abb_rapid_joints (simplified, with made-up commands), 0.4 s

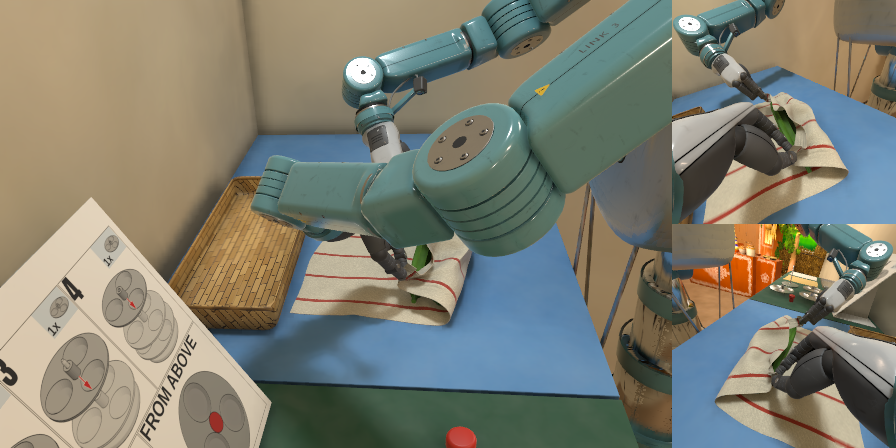R joints 48 21 -57 61 94 -84 -56, 387 -93 55, -50 1 -87, -2 100 2, 0, tips 15 39 123, 17 54 124, 6 45 64. L joints 54 26 -73 64 108 -75 -56, 383 102 54, -50 -2 -87, -1 100 -2, 0, tips 16 -39 123, 17 -55 124, 7 -44 64. Torso joints 384. Base. Camera 256 811 528, 25 -84 -49, -96 -26 -6
T_ROB_R: MoveAbsJ [48.1,20.6,-57.4,61.4,94.4,-84.0,-55.8], v10, fine, tool0;
T_ROB_R: g_MoveTo 0.0;
T_ROB_R: Set_thumb [15.2,39.3,123.0];
T_ROB_R: Set_index [16.9,54.4,124.1];
T_ROB_R: Set_middle [6.4,45.3,64.0];
T_ROB_L: MoveAbsJ [54.3,26.1,-72.8,63.9,107.6,-75.1,-56.4], v10, fine, tool0;
T_ROB_L: g_MoveTo 0.0;
T_ROB_L: Set_thumb [15.9,-38.8,122.8];
T_ROB_L: Set_index [16.6,-54.7,123.9];
T_ROB_L: Set_middle [6.5,-44.2,64.2];
Set_torso [384.1];
Set_base [0.0,0.0,0.0];

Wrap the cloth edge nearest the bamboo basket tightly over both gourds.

T_ROB_R: MoveAbsJ [48.1,21.0,-57.1,60.5,94.6,-84.5,-57.0], v20, fine, tool0;
T_ROB_R: g_MoveTo 32.0;
T_ROB_R: Set_thumb [15.3,14.3,124.0];
T_ROB_R: Set_index [14.9,79.4,125.1];
T_ROB_R: Set_middle [6.4,43.9,74.7];
T_ROB_L: MoveAbsJ [54.1,26.6,-72.5,63.2,107.8,-75.7,-57.5], v20, fine, tool0;
T_ROB_L: g_MoveTo 32.7;
T_ROB_L: Set_thumb [14.9,-13.8,124.8];
T_ROB_L: Set_index [14.6,-79.7,125.9];
T_ROB_L: Set_middle [6.5,-43.6,72.9];
